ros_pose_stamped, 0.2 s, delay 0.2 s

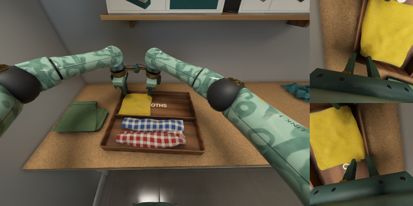R 660 30 886, 18 15 -97, 98 -5 17, 29. L 665 171 888, 17 0 -99, -98 4 -17, 29. Base. Head 0 46. Camera 195 0 1266, 70 0 -72, 0 -100 0
right_pose: {position: {x: 0.6605, y: 0.0301, z: 0.8856}, orientation: {x: 0.715, y: 0.689, z: 0.117, w: 0.007}}
right_gripper: {position: 0.0290}
left_pose: {position: {x: 0.6653, y: 0.1715, z: 0.8878}, orientation: {x: -0.690, y: 0.719, z: -0.059, w: 0.062}}
left_gripper: {position: 0.0289}
base: {forward: 0.0000, left: 0.0000, turn_left: 0.000}
head: {pan: 0.001, tilt: 0.799}

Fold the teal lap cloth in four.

right_pose: {position: {x: 0.6352, y: 0.0274, z: 0.9099}, orientation: {x: 0.717, y: 0.689, z: 0.103, w: -0.007}}
right_gripper: {position: 0.0400}
left_pose: {position: {x: 0.6415, y: 0.1690, z: 0.9115}, orientation: {x: -0.690, y: 0.720, z: -0.046, w: 0.047}}
left_gripper: {position: 0.0399}
